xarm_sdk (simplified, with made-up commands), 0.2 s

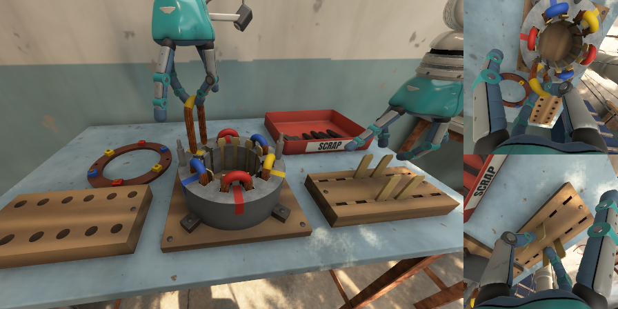R 434 -309 949, 0 -1 -100, -99 -12 0, 25, tips 0 -19 123, 96 0 109, 0 19 123, -94 0 110. L 448 64 1040, 0 0 -100, -40 -92 0, 7, tips 0 10 122, 76 0 121, 0 -11 123, -75 0 122. Base. Head 0 36. Camera 164 0 1128, 81 0 -58, 0 -100 0
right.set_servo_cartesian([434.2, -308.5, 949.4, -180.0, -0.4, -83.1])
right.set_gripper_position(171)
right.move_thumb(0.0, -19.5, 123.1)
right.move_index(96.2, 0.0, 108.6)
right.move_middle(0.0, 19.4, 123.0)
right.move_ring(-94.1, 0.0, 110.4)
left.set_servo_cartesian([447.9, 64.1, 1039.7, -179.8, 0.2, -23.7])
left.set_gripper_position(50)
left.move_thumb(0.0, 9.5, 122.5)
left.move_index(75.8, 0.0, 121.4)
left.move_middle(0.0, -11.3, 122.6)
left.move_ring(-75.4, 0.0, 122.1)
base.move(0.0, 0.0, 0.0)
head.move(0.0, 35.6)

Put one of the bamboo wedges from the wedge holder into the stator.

right.set_gripper_position(169)
right.move_thumb(0.0, -19.4, 123.1)
right.move_index(96.3, 0.0, 108.9)
right.move_middle(0.0, 19.2, 123.3)
right.move_ring(-96.5, 0.0, 108.2)
left.set_servo_cartesian([447.0, 63.0, 1036.2, -179.7, -0.2, -23.2])
left.set_gripper_position(0)
left.move_thumb(0.0, -2.7, 114.9)
left.move_index(75.9, 0.0, 121.4)
left.move_middle(0.0, 8.7, 110.5)
left.move_ring(-75.2, 0.0, 122.2)
